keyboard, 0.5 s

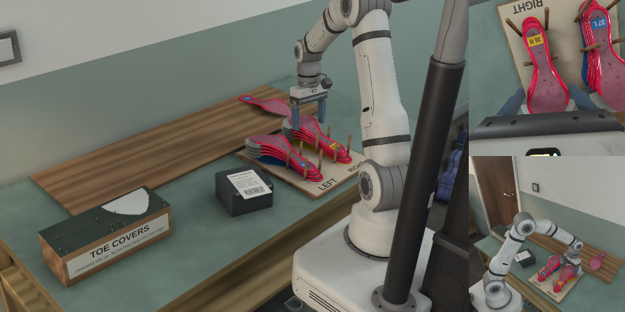R 234 750 1450, 6 99 -13, -83 -2 -56, 90. Base. Camera 833, 0 51 86, 100 -1 0

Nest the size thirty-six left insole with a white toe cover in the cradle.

> a5 r25 w12 i1 q1
